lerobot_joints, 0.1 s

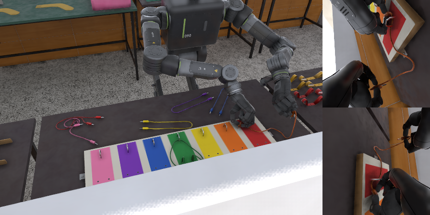R joints 91 15 -95 83 37 -62 26, 638 0 24, 40 -37 -84, 68 73 0, 0, tips 17 35 106, 19 56 108, 6 44 64, -10 41 57, -22 41 52. L joints 68 36 -56 93 27 -48 -30, 706 172 108, 79 36 -50, -42 91 0, 1, tips 17 -34 107, 19 -55 108, 7 -45 63, -10 -43 55, -22 -42 50. Torso joints 190. Base. Camera 1252 -490 748, -74 19 -65, 26 96 -1
{"right_j1.pos": 91.2, "right_j2.pos": 14.6, "right_j3.pos": -94.7, "right_j4.pos": 83.4, "right_j5.pos": 37.4, "right_j6.pos": -61.9, "right_j7.pos": 26.2, "right_grip.pos": 0, "right_thumb_x.pos": 17.3, "right_thumb_y.pos": 34.5, "right_thumb_z.pos": 106.1, "right_index_x.pos": 18.6, "right_index_y.pos": 56.2, "right_index_z.pos": 107.6, "right_middle_x.pos": 6.3, "right_middle_y.pos": 43.7, "right_middle_z.pos": 64.2, "right_ring_x.pos": -9.7, "right_ring_y.pos": 40.7, "right_ring_z.pos": 57.3, "right_little_x.pos": -21.6, "right_little_y.pos": 40.5, "right_little_z.pos": 52.2, "left_j1.pos": 68.3, "left_j2.pos": 35.5, "left_j3.pos": -56.2, "left_j4.pos": 92.5, "left_j5.pos": 27.2, "left_j6.pos": -48.2, "left_j7.pos": -30.3, "left_grip.pos": 1, "left_thumb_x.pos": 17.4, "left_thumb_y.pos": -34.1, "left_thumb_z.pos": 106.8, "left_index_x.pos": 18.6, "left_index_y.pos": -55.2, "left_index_z.pos": 108.1, "left_middle_x.pos": 6.8, "left_middle_y.pos": -44.6, "left_middle_z.pos": 62.9, "left_ring_x.pos": -9.7, "left_ring_y.pos": -43.5, "left_ring_z.pos": 55.3, "left_little_x.pos": -21.9, "left_little_y.pos": -41.9, "left_little_z.pos": 50.4, "t1.pos": 190.1, "forward.pos": 0.0, "left.pos": 0.0, "turn_left.pos": 0.0}

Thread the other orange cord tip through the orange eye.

{"right_j1.pos": 91.3, "right_j2.pos": 14.5, "right_j3.pos": -94.5, "right_j4.pos": 83.4, "right_j5.pos": 37.6, "right_j6.pos": -62.1, "right_j7.pos": 26.1, "right_grip.pos": 0, "right_thumb_x.pos": 18.2, "right_thumb_y.pos": 41.3, "right_thumb_z.pos": 102.9, "right_index_x.pos": 19.6, "right_index_y.pos": 50.2, "right_index_z.pos": 104.4, "right_middle_x.pos": 6.3, "right_middle_y.pos": 44.2, "right_middle_z.pos": 63.1, "right_ring_x.pos": -9.7, "right_ring_y.pos": 40.9, "right_ring_z.pos": 57.1, "right_little_x.pos": -21.2, "right_little_y.pos": 40.5, "right_little_z.pos": 52.1, "left_j1.pos": 68.3, "left_j2.pos": 35.5, "left_j3.pos": -56.2, "left_j4.pos": 92.6, "left_j5.pos": 27.2, "left_j6.pos": -48.2, "left_j7.pos": -30.3, "left_grip.pos": 1, "left_thumb_x.pos": 17.1, "left_thumb_y.pos": -40.2, "left_thumb_z.pos": 103.8, "left_index_x.pos": 19.6, "left_index_y.pos": -48.7, "left_index_z.pos": 104.0, "left_middle_x.pos": 6.8, "left_middle_y.pos": -44.6, "left_middle_z.pos": 62.8, "left_ring_x.pos": -9.8, "left_ring_y.pos": -43.7, "left_ring_z.pos": 55.2, "left_little_x.pos": -21.5, "left_little_y.pos": -41.9, "left_little_z.pos": 50.4, "t1.pos": 190.1, "forward.pos": 0.0, "left.pos": 0.1, "turn_left.pos": 0.0}
